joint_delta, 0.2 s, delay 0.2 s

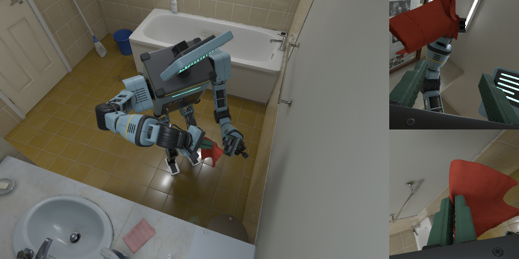R joints -28 147 72 74 -26 63 17, 578 -81 1260, 12 77 -62, 35 -62 -70, 5. L joints 44 -1 -12 90 -37 62 -28, 510 49 1075, 10 -61 79, -50 65 57, 66. Torso joints 415. Camera 970 -344 2039, -51 25 -82, 44 90 0

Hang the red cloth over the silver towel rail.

R500500500500501500499495 L487437487428495426484500
